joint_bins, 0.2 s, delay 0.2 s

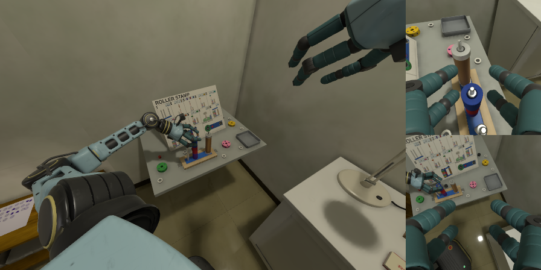R joints 131 19 -80 85 -69 76 -64, 447 75 532, 42 50 -76, 76 -65 0, 42, tips 19 -29 131, 19 29 131, -19 29 131, -19 -28 131. L joints -39 59 39 111 -75 53 -140, 459 396 163, 66 -50 -56, -61 -79 0, 37, tips 19 26 131, 19 -27 131, -19 -26 131, -19 26 131. Torso joints 657. Base. Head 40 41. Camera 116 57 605, 57 49 -66, 65 -76 0

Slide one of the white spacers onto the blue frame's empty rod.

128 128 128 128 128 128 128 95 128 128 128 128 128 128 128 128 128 128 128 128 128 132 141 131 130 137 138 83 128 128 128 128 128 128 128 128 128 128 128 128 128 128 128 128 128 128
